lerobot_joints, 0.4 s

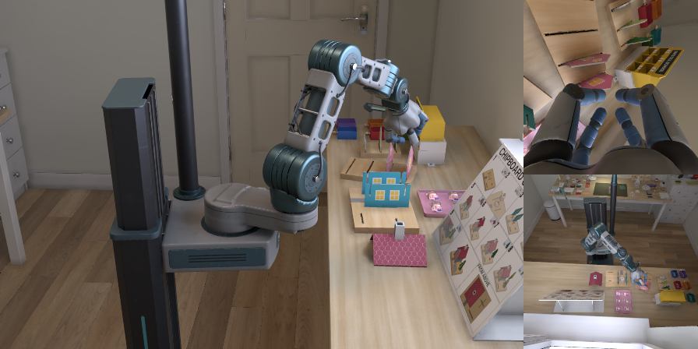R joints 25 -71 24 98 -7 16 38, 584 364 162, 38 55 -74, 87 4 48, 31, tips 0 -25 158, 24 0 158, 0 25 158, -24 0 158. Torso joints 542. Base. Camera 108 -1387 856, 2 91 -42, 100 -3 -2
{"j1.pos": 25.3, "j2.pos": -70.6, "j3.pos": 23.9, "j4.pos": 98.5, "j5.pos": -7.1, "j6.pos": 15.8, "j7.pos": 38.4, "grip.pos": 19, "thumb_x.pos": 0.0, "thumb_y.pos": -24.7, "thumb_z.pos": 157.5, "index_x.pos": 24.3, "index_y.pos": 0.0, "index_z.pos": 157.6, "middle_x.pos": 0.0, "middle_y.pos": 24.8, "middle_z.pos": 157.6, "ring_x.pos": -24.3, "ring_y.pos": 0.0, "ring_z.pos": 157.5, "t1.pos": 542.0, "forward.pos": 0.0, "left.pos": 0.0, "turn_left.pos": 0.0}

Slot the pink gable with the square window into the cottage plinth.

{"j1.pos": 21.4, "j2.pos": -62.0, "j3.pos": 31.5, "j4.pos": 87.6, "j5.pos": -17.1, "j6.pos": 22.2, "j7.pos": 31.7, "grip.pos": 19, "thumb_x.pos": 0.0, "thumb_y.pos": -25.0, "thumb_z.pos": 157.6, "index_x.pos": 24.7, "index_y.pos": 0.0, "index_z.pos": 157.8, "middle_x.pos": 0.0, "middle_y.pos": 24.8, "middle_z.pos": 157.7, "ring_x.pos": -24.6, "ring_y.pos": 0.0, "ring_z.pos": 157.5, "t1.pos": 542.0, "forward.pos": 0.0, "left.pos": 0.0, "turn_left.pos": 0.0}
